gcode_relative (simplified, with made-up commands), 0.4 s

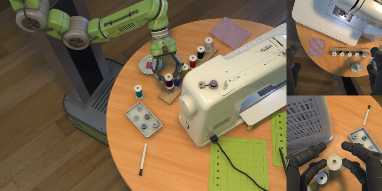R 526 -94 166, 43 -44 -78, -71 -70 0, 26, tips 18 -21 146, 18 21 146, -18 21 147, -18 -21 146. L 673 211 412, 8 -10 -99, -10 -99 9, 126, tips 18 74 147, 18 -74 147, -18 -74 147, -18 74 147. Camera 911 -665 1234, -35 37 -86, 84 52 -11

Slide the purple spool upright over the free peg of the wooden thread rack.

T1 G91 G1 X-8.8 Y1.0 Z-20.8 A0.0 B0.0 C0.0 S26.9
